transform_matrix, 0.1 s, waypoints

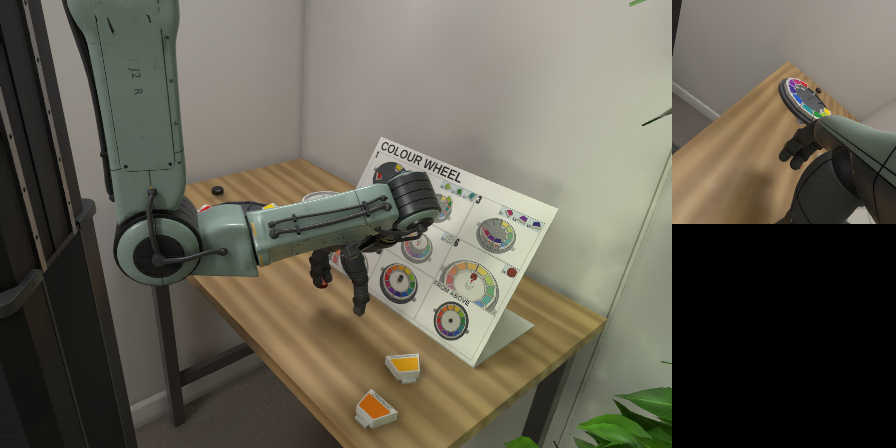R 314 175 82, 1 3 -100, -56 82 2, 86, tips 19 4 149, 31 108 150, 8 108 150, -14 48 80. Base. Camera 239 -565 615, 7 88 -47, 100 -5 5
matrix: -0.825 -0.565 0.014 0.314 -0.564 0.825 0.034 0.175 -0.031 0.020 -0.999 0.082; gripper: 0.086; thumb: 0.019 0.004 0.149; index: 0.031 0.108 0.150; middle: 0.008 0.108 0.150; ring: -0.014 0.048 0.080
base: 0.000 0.000 0.000

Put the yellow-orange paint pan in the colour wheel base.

matrix: -0.979 -0.202 0.010 0.401 -0.202 0.979 0.008 0.082 -0.011 0.006 -1.000 0.075; thumb: 0.020 0.003 0.149; ring: -0.014 0.048 0.079
